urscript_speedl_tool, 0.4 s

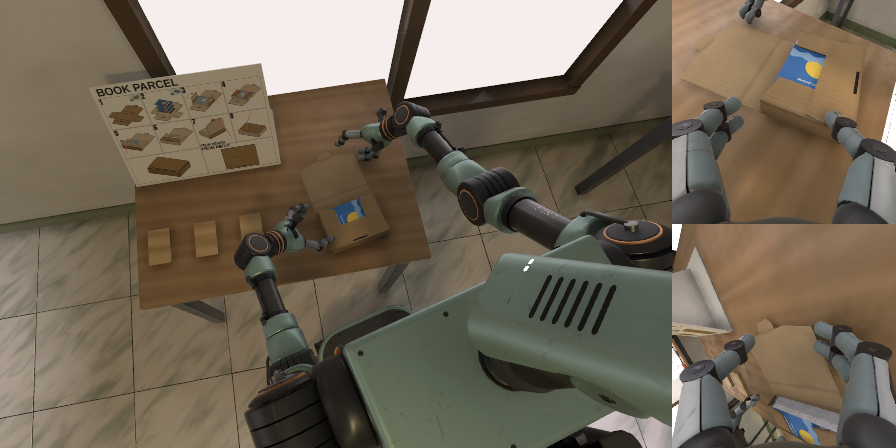R 61 1103 600, -60 80 7, 79 60 -9, 66, tips 0 -41 146, 12 41 146, -12 42 146. L -37 1104 368, 60 62 50, 66 -3 -75, 92, tips 0 55 145, 12 -54 146, -12 -54 147. Base. Camera 1151, 1 95 32, 100 -2 0

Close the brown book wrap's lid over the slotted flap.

speedl(in_tool([-0.005, 0.011, 0.032, 0.00, 0.00, 0.00]), a=5) # right
rq_move(123) # right
set_thumb([0.000, 0.000, 0.000]) # right
set_index([0.000, 0.000, 0.000]) # right
set_middle([0.000, 0.000, 0.000]) # right
speedl(in_tool([0.000, 0.000, 0.000, 0.00, 0.00, 0.00]), a=5) # left
rq_move(99) # left
set_thumb([0.000, 0.000, 0.000]) # left
set_index([0.000, 0.000, 0.000]) # left
set_middle([0.000, 0.000, 0.000]) # left
set_base([0.000, 0.000, 0.000])
